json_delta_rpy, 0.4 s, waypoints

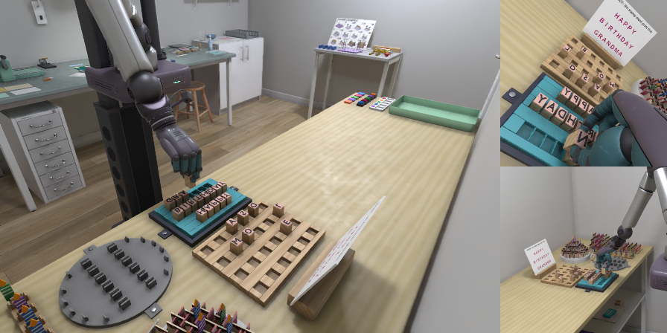R 493 -145 89, 0 0 -100, 100 4 0, 6, tips 15 32 123, 15 61 125, 7 45 63, -10 42 56, -22 41 51. Camera 1024 -537 503, -55 66 -51, 76 65 2

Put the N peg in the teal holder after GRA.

{"arm": {"position": {"x": -4.7, "y": -1.7, "z": -2.7}, "rotation": {"roll": 0.1, "pitch": 0.2, "yaw": 0.0}, "grip": 0.00, "thumb": {"thumb_x": 4.9, "thumb_y": 36.8, "thumb_z": -18.4}, "index": {"index_x": 8.0, "index_y": -37.0, "index_z": -21.0}, "middle": {"middle_x": 0.0, "middle_y": 0.0, "middle_z": -0.1}, "ring": {"ring_x": -0.2, "ring_y": 0.2, "ring_z": -0.3}, "little": {"little_x": 0.6, "little_y": -0.8, "little_z": 0.2}}}
